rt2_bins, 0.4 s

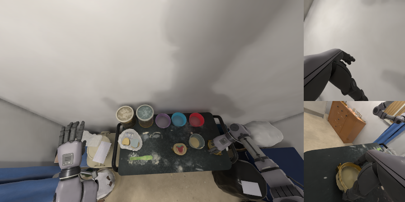R 248 -486 33, -2 4 -100, -36 93 5, 78, tips 15 0 125, 25 95 127, 5 91 126, -12 43 55, -28 40 51. L 405 291 365, 86 16 -49, -51 20 -84, 96, tips 15 12 123, 26 -105 124, 5 -106 125, -16 -106 122, -40 -102 103. Base. Head -10 58. Camera 228 -12 852, 52 -9 -85, -17 -99 0

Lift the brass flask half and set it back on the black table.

0 128 128 125 128 128 128 87 128 128 128 128 128 128 128 128 128 128 128 128 128 128 128 128 128 128 128 128 128 0 128 128 128 128 128 128 128 128 128 128 128 128 128 128 128 128 128 128 128 128
